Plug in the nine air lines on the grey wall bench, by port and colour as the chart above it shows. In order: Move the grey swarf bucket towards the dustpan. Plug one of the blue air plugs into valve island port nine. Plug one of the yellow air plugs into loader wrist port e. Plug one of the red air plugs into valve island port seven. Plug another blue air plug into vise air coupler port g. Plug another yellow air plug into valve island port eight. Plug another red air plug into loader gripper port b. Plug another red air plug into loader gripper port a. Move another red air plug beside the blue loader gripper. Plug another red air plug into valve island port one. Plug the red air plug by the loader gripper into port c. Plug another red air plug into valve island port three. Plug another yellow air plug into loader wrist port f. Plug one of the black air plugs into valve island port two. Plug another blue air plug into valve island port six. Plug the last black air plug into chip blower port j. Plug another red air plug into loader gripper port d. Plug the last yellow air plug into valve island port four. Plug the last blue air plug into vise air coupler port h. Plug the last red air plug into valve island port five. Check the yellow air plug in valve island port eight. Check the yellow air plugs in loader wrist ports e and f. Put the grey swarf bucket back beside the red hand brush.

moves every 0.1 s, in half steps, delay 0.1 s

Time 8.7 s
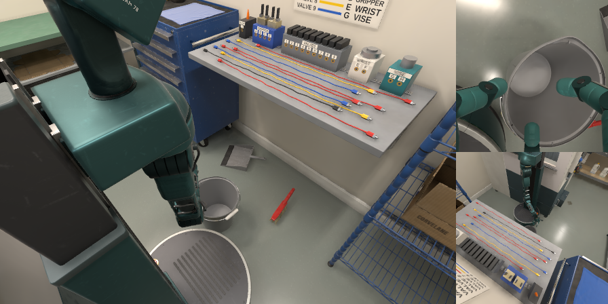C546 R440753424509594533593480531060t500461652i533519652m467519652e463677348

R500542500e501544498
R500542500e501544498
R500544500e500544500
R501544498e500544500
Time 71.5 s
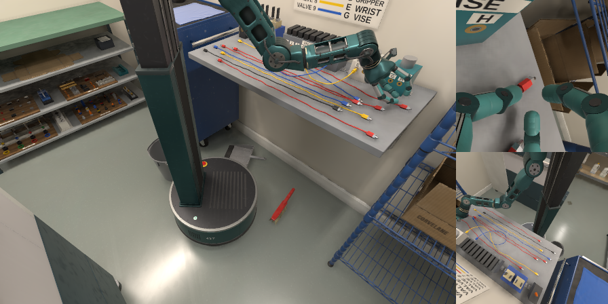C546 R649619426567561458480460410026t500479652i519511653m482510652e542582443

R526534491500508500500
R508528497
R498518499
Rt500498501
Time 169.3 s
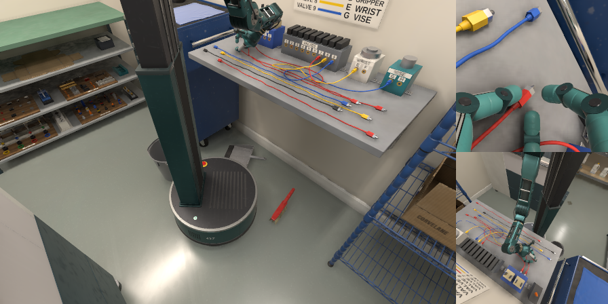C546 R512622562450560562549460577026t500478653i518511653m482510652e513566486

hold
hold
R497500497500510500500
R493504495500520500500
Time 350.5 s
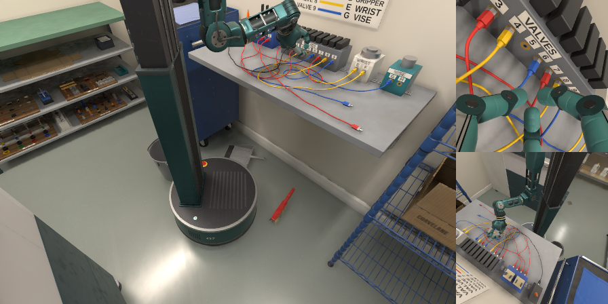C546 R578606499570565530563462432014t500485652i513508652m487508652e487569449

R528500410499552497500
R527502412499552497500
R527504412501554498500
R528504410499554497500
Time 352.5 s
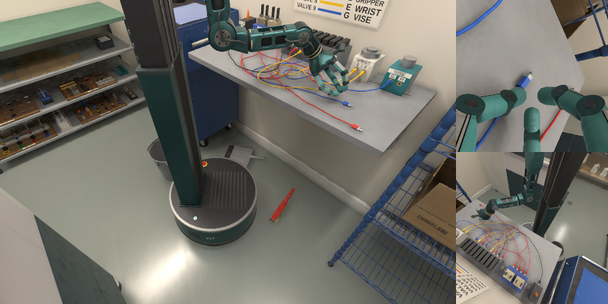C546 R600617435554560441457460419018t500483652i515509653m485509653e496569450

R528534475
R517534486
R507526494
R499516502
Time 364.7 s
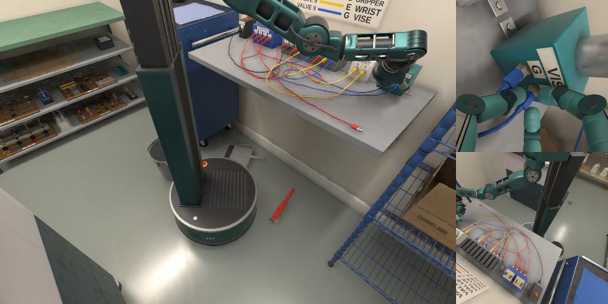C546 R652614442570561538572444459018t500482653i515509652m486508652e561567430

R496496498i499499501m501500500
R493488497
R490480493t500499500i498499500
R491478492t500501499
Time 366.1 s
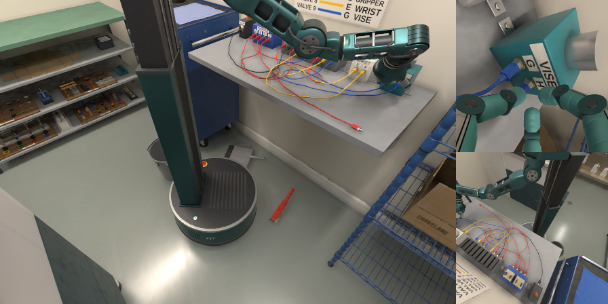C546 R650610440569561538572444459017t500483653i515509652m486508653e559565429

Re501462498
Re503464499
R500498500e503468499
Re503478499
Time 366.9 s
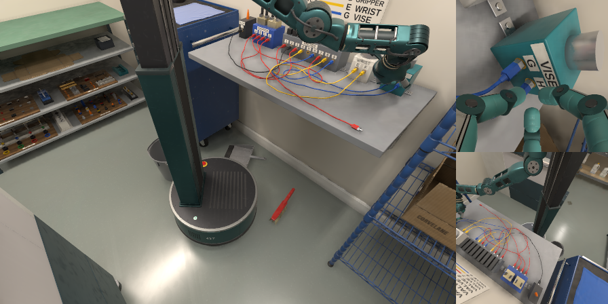C546 R650610440569561538572444459017t500483653i515509652m486508653e560557429

R462472468498498504500
R446476459501516507500
R442486462508536508500
R440496467512548507500
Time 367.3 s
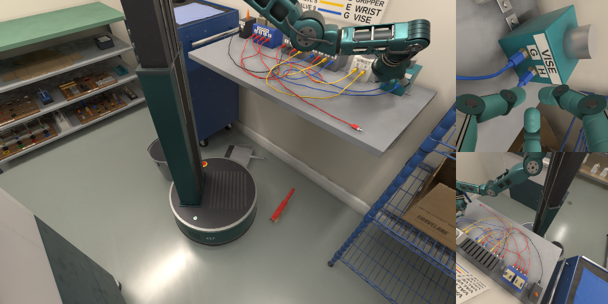C546 R642606434570564534571446454017t500483653i515509652m486508653e550568428

R443500471513550506500
R445502472513552506500
R447500472514552504500
R447500471513552501500
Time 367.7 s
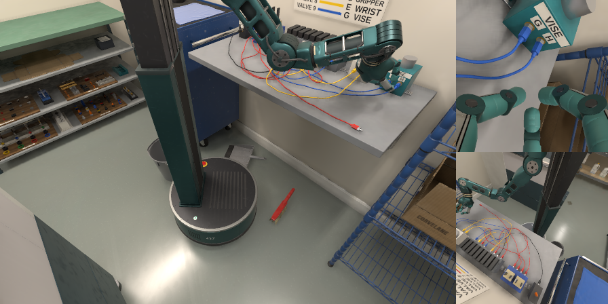C546 R632606428575564515555453431017t500483653i515509652m486508653e540579430

R447502471511552500500
R447502471510552498500
R447504471508552497500
R446506468503554497500
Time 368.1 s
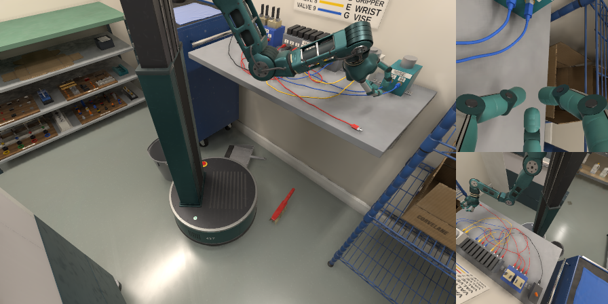C546 R621606421576564492525460412017t500483653i515509652m486508653e526588433

R447506471502554496500
R447508471500554496500
R449508471499552497500
R450508470497552497500
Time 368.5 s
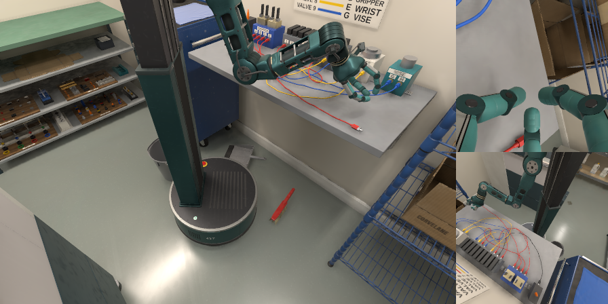C546 R610607414569563465489462408017t500483653i515509652m486508653e514594439

R452508470497554497500
R451510472496552498500
R457514475496546498500
R470530483498532499500
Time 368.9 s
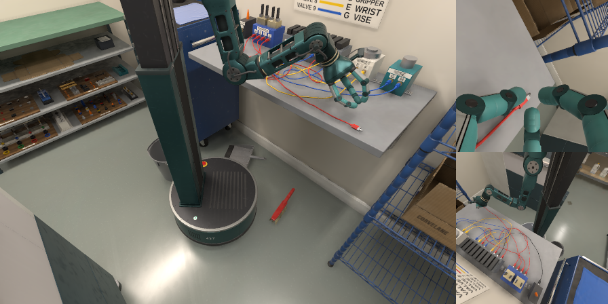C546 R599609407553561441456461419017t500483653i515509652m486508653e505597444

R486544492500516500500
R495534496
hold
hold
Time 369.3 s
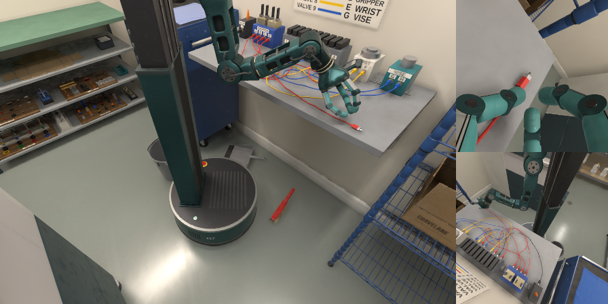C546 R595616404543561434444460427017t500483653i515509652m486508653e501597446

hold
R512512488t500496500i504502501m496502500
R524524475
R529532469t500496500i503502500
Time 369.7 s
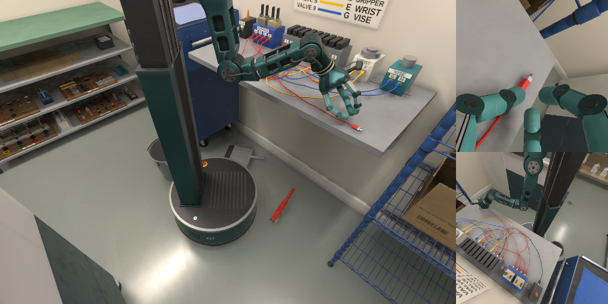C546 R596617403544561434444460427020t500481653i516509652m484509653e501597446

R523534473
R513532484
R504526495
R499516502
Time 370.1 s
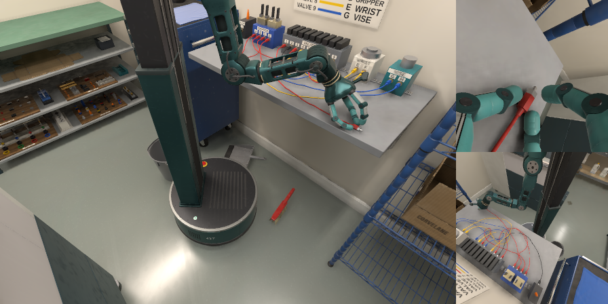C546 R601623398544560433444460427024t500480652i518510652m482510653e505597444

hold
R497514501m498501500
Rt500497501
hold
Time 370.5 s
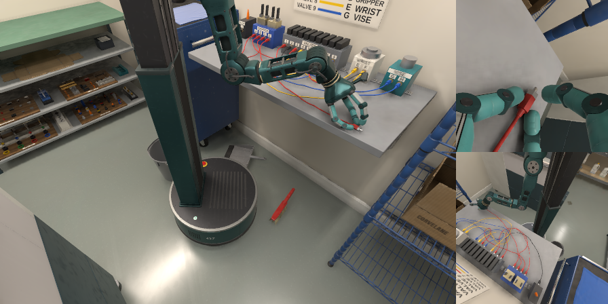C546 R601624398545560433444461427023t500481651i518511652m483510651e505597444

Rm497502501
Rt500502501i496498500m502499501
hold
Rt500503501i496498500
Rt500498501i496498500
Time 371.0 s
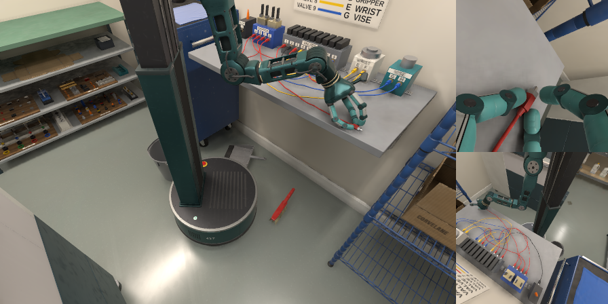C546 R601624398544560433444461427017t500484652i515509652m486508652e504597444

Ri496498500m498501501
Ri496498500
Ri496498500
Ri496498500
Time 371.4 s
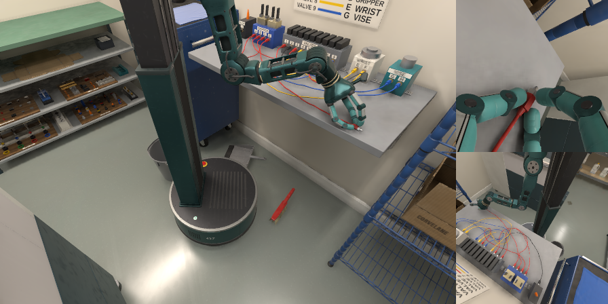C546 R601624398544560433444460427013t500484652i511506652m486508652e504597444

Ri496497500
Ri495497500
Ri495497500
Rt500505498i492495495m507496497
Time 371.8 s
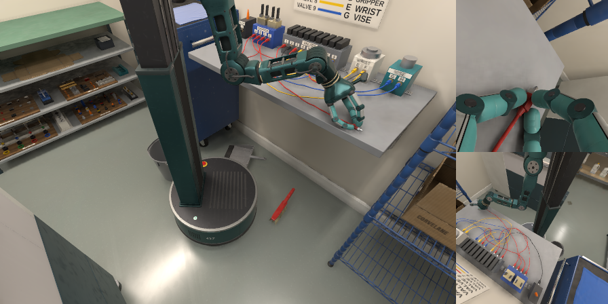C546 R601624398544560433444460427010t500484651i507504653m486508652e505597444

Rt500516492i480489484m520488487
Rt500526484i470483471m531482475
Rt500525483i469482468m531482474
Rt500522485i471483472
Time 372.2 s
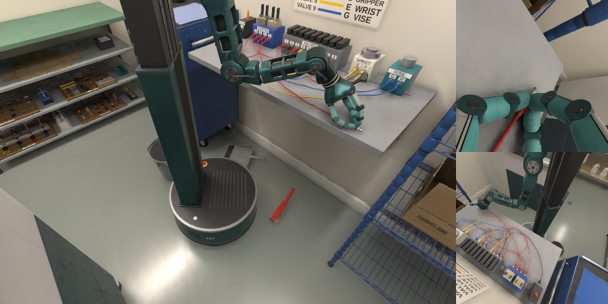C546 R601624398544560433444460427001t500489649i503501650m489506650e505597444

Ri472484472
hold
Ri475486478
Ri511507507
Ri516509508
Ri518510508
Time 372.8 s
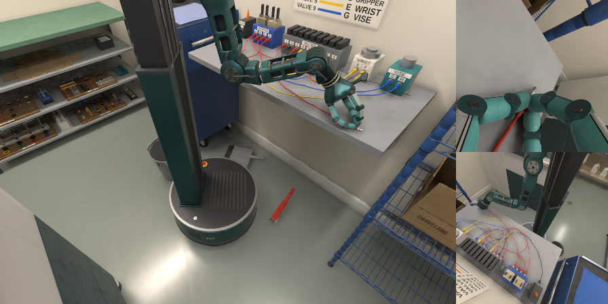C546 R601624398544560433444460427001t500490649i504502651m490506650e505597444

Ri506504502
Ri496498498
Ri492495497
hold
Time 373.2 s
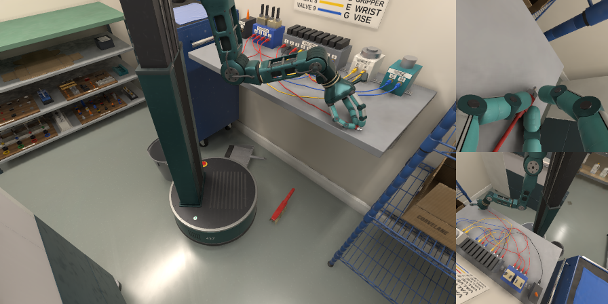C546 R601624398544560433444460427007t500490649i512507654m490506650e505597444

hold
hold
R497490503
R498466506501498503500
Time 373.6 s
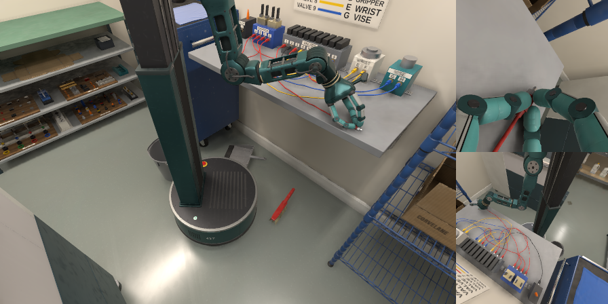C546 R601624398544560433444460427005t500490649i509505653m490506650e505597444

R504444521500486500500
R509438541500474500500
R511440559500460500500
R515444570500450500500
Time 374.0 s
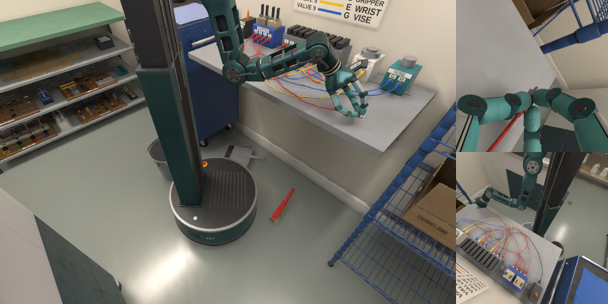C546 R602613404552561440454460421005t500490648i509505653m490506650e506597444

R517448577500446500500
R517450577500446500500
R515454581500444500500
R509458585500444500500
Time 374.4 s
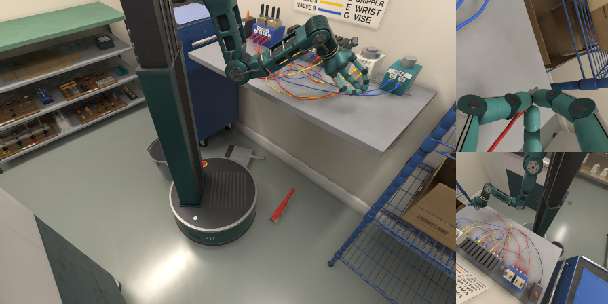C546 R606601422572560466491460409005t500490648i509505653m490506650e510596443

R495468598502446501500
R477480612502448501500
R461496620500452500500
R452508621500456500500
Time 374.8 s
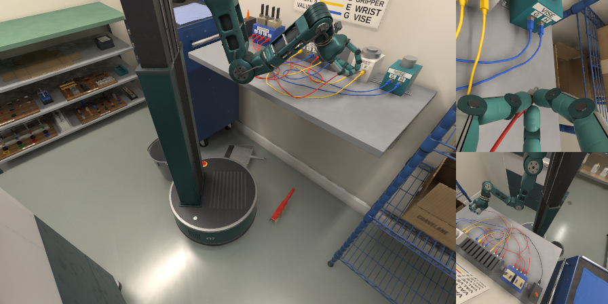C546 R603597442579560491521460411005t500490648i509505653m490506650e511595443

R448514619502458501500
R449514617502458501500
R449512617500458500500
R449512617500460500500
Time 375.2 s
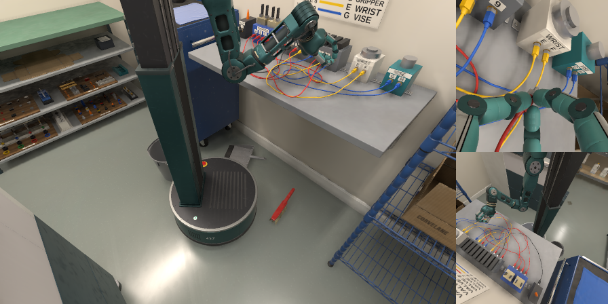C546 R593599467578560515546460421005t500490648i509505653m490506650e504597448

R449514617502460501500
R453516613502460501500
R463524601501464503500
R473532588498470504500
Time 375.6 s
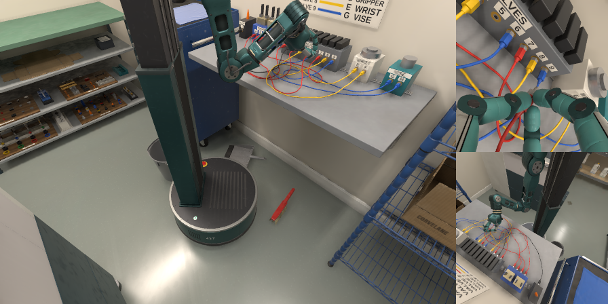C546 R581603494570561538568460438005t500490648i509505653m490506650e499598451

R483536575498474506500
R491536561498478506500
R499534552498484506500
R507530544498488504500
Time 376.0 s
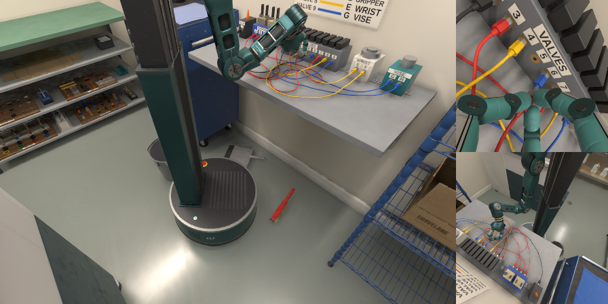C546 R579610506562564546577461449005t500490648i509505653m490506650e501597453

R516522538
R521518527
R517510516
hold
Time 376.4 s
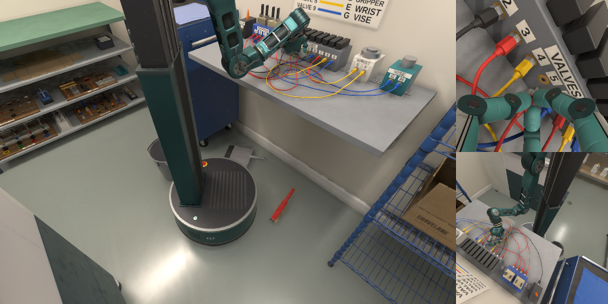C546 R582614513560565548579462453005t500490648i509505653m490506650e505597455

hold
hold
hold
R507498503499502502500
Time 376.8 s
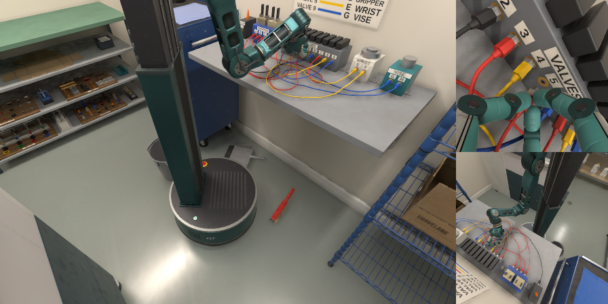C546 R582614514560564548579462453005t500490648i509505653m490506650e505597456

R516498509499504502500
R518498514499504502500
R514500513
R514500513
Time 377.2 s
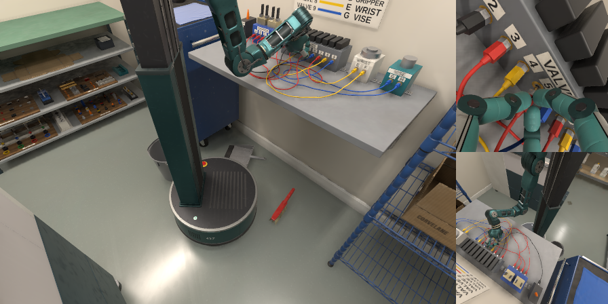C546 R585614516560566546579463451005t500490648i509505653m490506650e508596457

R516498513
R520496515
R521498518
R521498518
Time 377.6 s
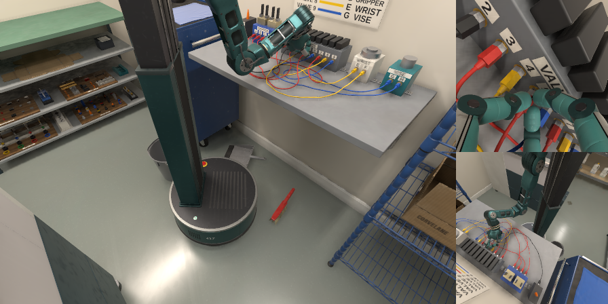C546 R586614517559566546579463451005t500490648i509505653m490506650e510595458

hold
Ri503502501
Ri505503502
R511498509i506504502
R506500502i508505503
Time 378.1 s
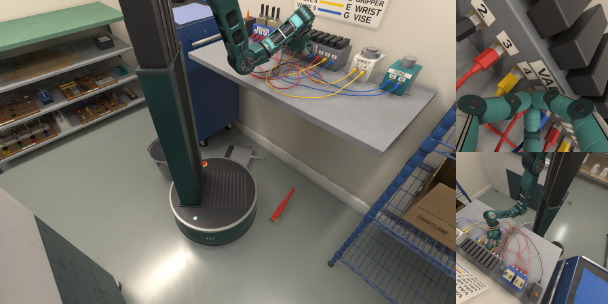C546 R587614517559566546579463451003t500490648i506504652m490506650e511595459

R497500497i509505503
R496500494i510506504
hold
hold
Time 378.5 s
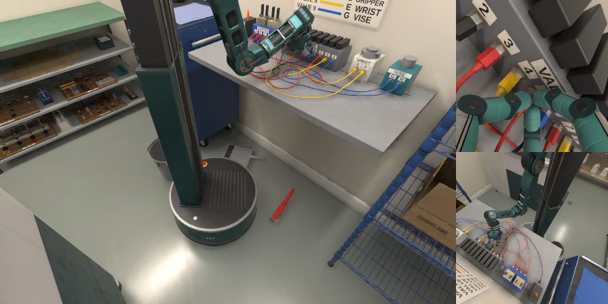C546 R587614517560565546579463451005t500490648i509505653m490506650e510595458

hold
hold
hold
R498500495t500492505i506504500m502499500
R496500494t500491505i507504499m494503503
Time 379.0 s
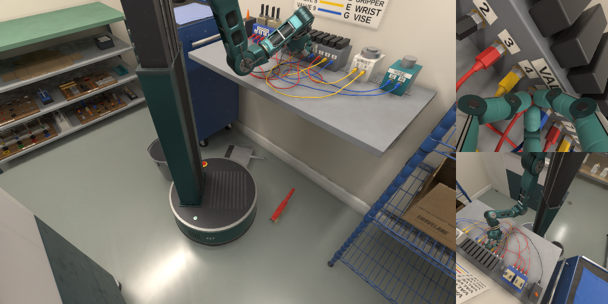C546 R586614517560565547579462451006t500490649i510506653m490506650e509595458

R496498494t500490505i508504499m494504503
R494498498t500493503i506504500m493504503
R493490495t500497501i502501500m495503502
R489480491t500502499i501500501
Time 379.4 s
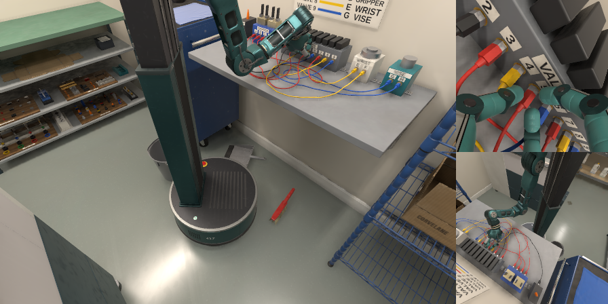C546 R585614516560565546579463451021t500480654i516509652m485509653e509596458

R478468475501494498500i499499501m499500500
R474462458502488494500t500503499i498499501m502499499
R503468434509490489500i498499500m503498499
R540480417514494482500
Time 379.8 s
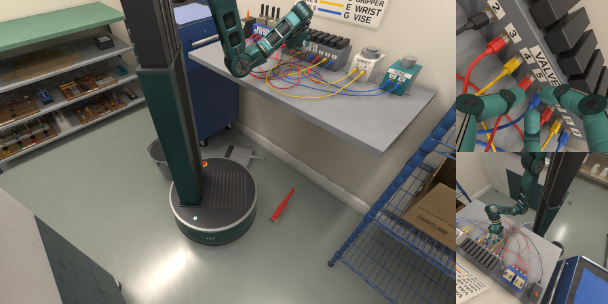C546 R582606508560562551580461454019t500483653i515509653m484509653e507596454

R563494414517496481500
R564506423517498481500
R543524451510500487500
R518538477505502493500
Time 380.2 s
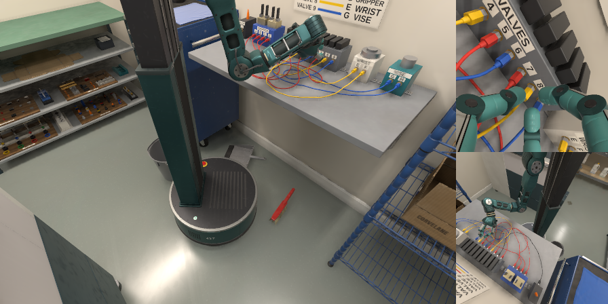C546 R593606494565549559576457452017t500483653i515509653m486508653e509596450

R504530495
R500512500
hold
hold
